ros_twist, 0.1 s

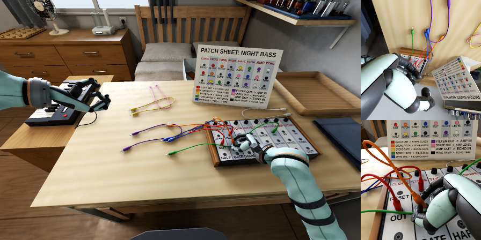R 450 -224 861, 30 65 -70, 88 -47 -5, 0, tips 14 30 89, 15 48 92, 6 38 52. L 500 194 1093, 78 -62 2, 37 50 78, 12, tips 15 -22 90, 14 -57 92, 6 -37 62. Base. Head -3 38. Camera 172 -3 1318, 67 -4 -74, -5 -100 1

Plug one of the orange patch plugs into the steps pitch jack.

right_twist: {linear: {x: 0.000, y: 0.000, z: 0.000}, angular: {x: 0.00, y: 0.00, z: 0.00}}
right_gripper: {position: 0.000}
right_thumb: {thumb_x: 0.000, thumb_y: 0.000, thumb_z: 0.000}
right_index: {index_x: 0.000, index_y: 0.000, index_z: 0.000}
right_middle: {middle_x: 0.000, middle_y: 0.000, middle_z: 0.000}
left_twist: {linear: {x: 0.000, y: 0.000, z: 0.000}, angular: {x: 0.00, y: 0.00, z: 0.00}}
left_gripper: {position: 0.012}
left_thumb: {thumb_x: 0.000, thumb_y: 0.000, thumb_z: 0.000}
left_index: {index_x: 0.000, index_y: 0.000, index_z: 0.000}
left_middle: {middle_x: 0.000, middle_y: 0.000, middle_z: 0.000}
cmd_vel: {linear: {x: 0.000, y: 0.000}, angular: {z: 0.00}}
head: {pan: 0.00, tilt: 0.00}
